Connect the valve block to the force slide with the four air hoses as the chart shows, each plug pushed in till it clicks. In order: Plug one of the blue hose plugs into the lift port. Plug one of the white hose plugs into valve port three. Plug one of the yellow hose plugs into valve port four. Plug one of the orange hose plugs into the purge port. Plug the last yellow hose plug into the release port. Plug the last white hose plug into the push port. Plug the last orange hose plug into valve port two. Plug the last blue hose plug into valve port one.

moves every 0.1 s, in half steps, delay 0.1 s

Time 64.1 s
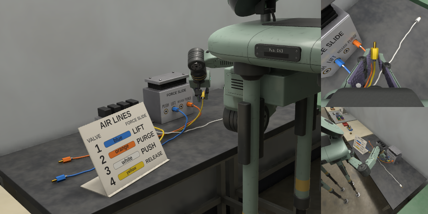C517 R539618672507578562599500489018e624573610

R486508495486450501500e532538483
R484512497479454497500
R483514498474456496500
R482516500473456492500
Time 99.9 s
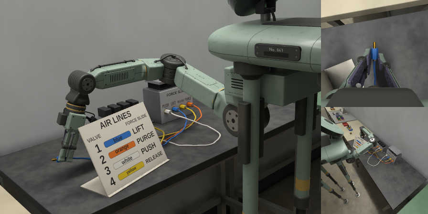C517 R415623552466592482451500587018e509573617

R515376522487522526500e548496530
R517380523489524525500e544494523
R526396534491528522500e552484523
R538418547495532517500e551492524
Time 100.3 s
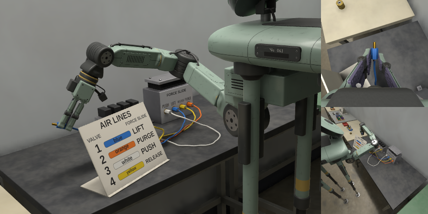C517 R420594558444581481469500595018e523570625

R555444565498542511500e564492528
R568470583499550504500e564500528
R580486593500554500500e565504526
R583496599500556497500e573494520
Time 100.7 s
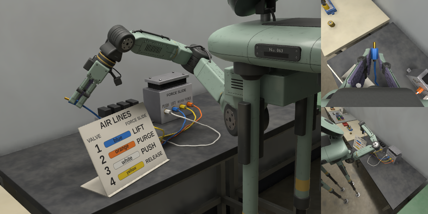C517 R432584573434576500500501600018e536571631

R579502595500554494500e576480511
R576510592500552492500e570478506
R564532584495546485500e553488504
R545558573490538478500
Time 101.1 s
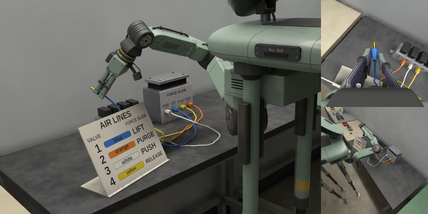C517 R447584590440577521534501594018e549568633

R522586563485530468500
R507606552479524463500
R501616544475520462500e469540510
R499614540477520466500e476528506
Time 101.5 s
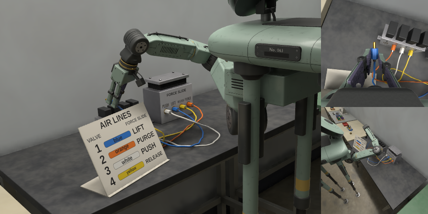C517 R453604605466592522557501582018e548574635

R500602533480522474500e483522504
R503590527485526481500e486528506
R507568517491526492500e496524507
R508544509497522497500
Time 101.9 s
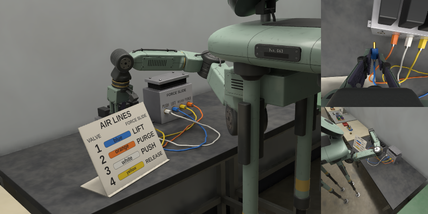C517 R453623611485598513568500573018e545578636

R507524504500516500500
R504510501501510501500
hold
hold
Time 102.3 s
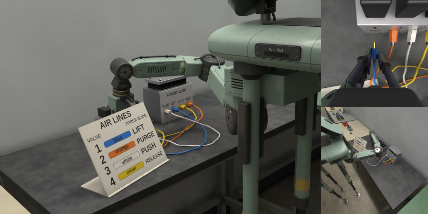C517 R455630613488598514577500564018e546580636

hold
R500500500
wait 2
R497500503
R496502507
R490502515
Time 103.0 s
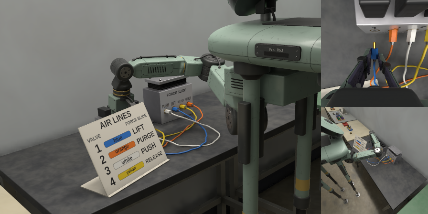C517 R454629613487598514577500564018e546580636

R486502519
R484502518501500499500
R484502518
R487500518501500501500
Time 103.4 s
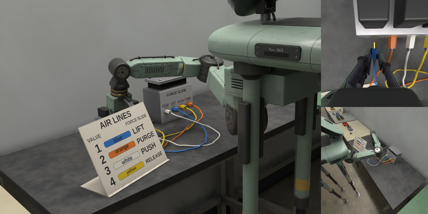C517 R452630616488598515577500563018e544581636

R488500516
R487500515
R485500516e493494496
R484500521
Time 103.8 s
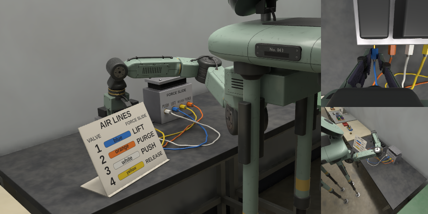C517 R449630620488598515577500563018e542581636

R486500519
R484500518
R487500515
R488500513
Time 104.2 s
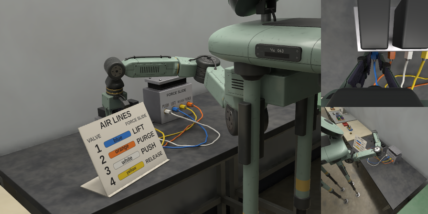C517 R448630621489598514577500564018e541581636

hold
R495500506
R500500500
R501500499
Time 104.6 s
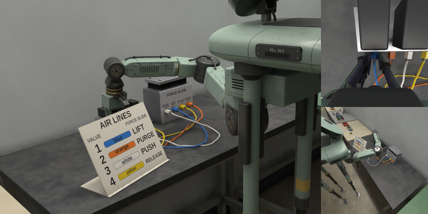C517 R448630621489598514577500564018e542581636

hold
hold
R500500500500500500518
hold
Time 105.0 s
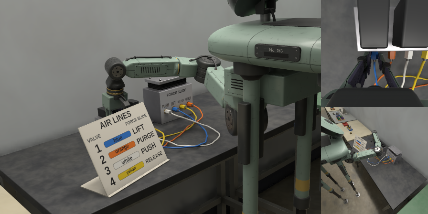C517 R448630621488598515577500564018e542581636

hold
hold
hold
hold
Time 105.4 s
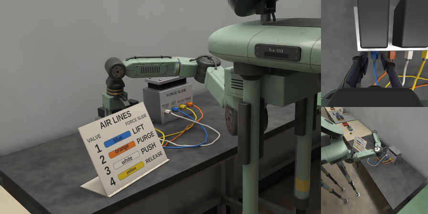C517 R448630621488598515577500564036e542581636

R501498499
R501494499
R504486496501498501500
R509474492
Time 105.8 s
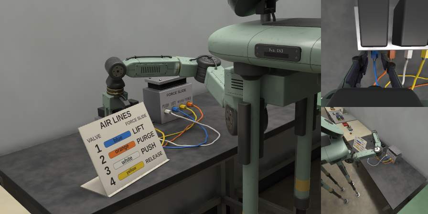C517 R448629621487598515577500564036e542581636

R519462490506496503505
R528456493507498504500
R542452498509500508516e551470500
R557454505513504512500e572468500
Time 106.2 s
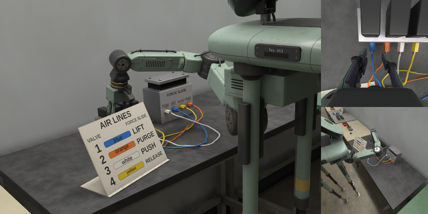C517 R454620619483596520576500565047e549576636

R569458513516506515518e582474498
R575460518519508514500
R578460521519508514524
R581460521519510514500
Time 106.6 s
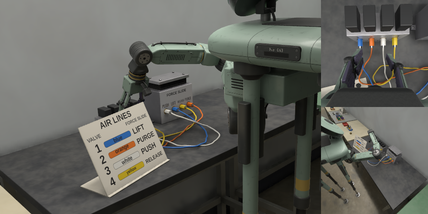C517 R468612622475591532579500562066e563572635

R579460522521510513521
R578462521521510513500e592492478
R569466519519508512515
R559472515516508509500
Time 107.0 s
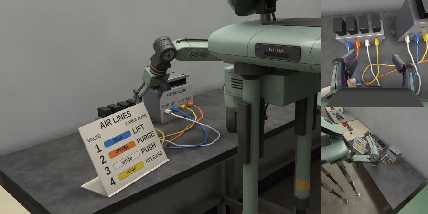C517 R486602627467581549583500556095e588571631

R540480512510506507507
R525488509507504504500
R510494504
hold
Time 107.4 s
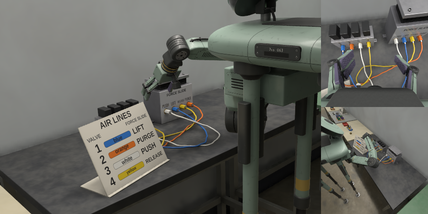C517 R493599629466576555585500553102e595572629

R500500500
hold
hold
hold
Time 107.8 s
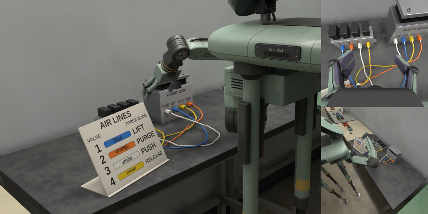C517 R493599629466577555585500553102e595572629

hold
hold
hold
hold
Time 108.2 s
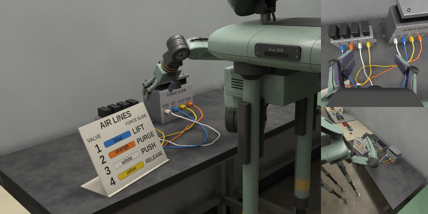C517 R493599629466577555585500553102e595572629

done
